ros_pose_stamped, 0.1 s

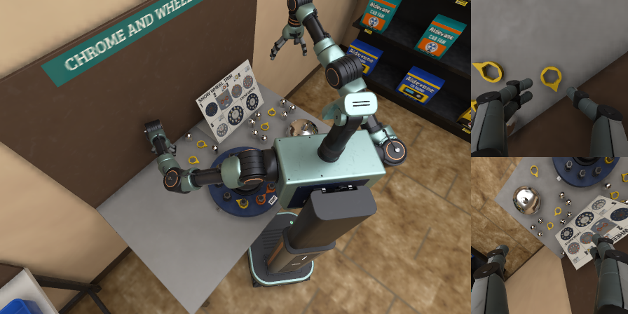R 623 -10 504, 0 0 -100, 0 100 0, 126, tips 0 -75 146, 12 74 147, -12 74 147. L 424 628 80, 0 0 -100, 4 100 0, 53, tips 0 35 146, 12 -34 146, -12 -35 146. Base. Camera -331 344 1292, 50 -6 -87, -12 -99 0
right_pose: {position: {x: 0.6229, y: -0.0100, z: 0.5044}, orientation: {x: 0.000, y: -1.000, z: 0.001, w: 0.001}}
right_gripper: {position: 0.1261}
right_thumb: {thumb_x: 0.0000, thumb_y: -0.0749, thumb_z: 0.1456}
right_index: {index_x: 0.0115, index_y: 0.0736, index_z: 0.1467}
right_middle: {middle_x: -0.0115, middle_y: 0.0736, middle_z: 0.1467}
left_pose: {position: {x: 0.4240, y: 0.6281, z: 0.0796}, orientation: {x: 0.022, y: 1.000, z: 0.000, w: 0.001}}
left_gripper: {position: 0.0527}
left_thumb: {thumb_x: 0.0000, thumb_y: 0.0355, thumb_z: 0.1456}
left_index: {index_x: 0.0115, index_y: -0.0339, index_z: 0.1462}
left_middle: {middle_x: -0.0115, middle_y: -0.0348, middle_z: 0.1463}
base: {forward: 0.0000, left: 0.0000, turn_left: 0.000}

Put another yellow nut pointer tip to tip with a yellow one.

right_pose: {position: {x: 0.6229, y: -0.0099, z: 0.5044}, orientation: {x: 0.000, y: -1.000, z: 0.001, w: 0.002}}
left_pose: {position: {x: 0.4233, y: 0.6298, z: 0.0655}, orientation: {x: 0.014, y: 1.000, z: 0.000, w: 0.001}}
left_gripper: {position: 0.0532}
left_thumb: {thumb_x: 0.0000, thumb_y: 0.0356, thumb_z: 0.1456}
left_index: {index_x: 0.0115, index_y: -0.0336, index_z: 0.1463}
left_middle: {middle_x: -0.0115, middle_y: -0.0351, middle_z: 0.1463}
base: {forward: 0.0000, left: -0.0003, turn_left: 0.000}
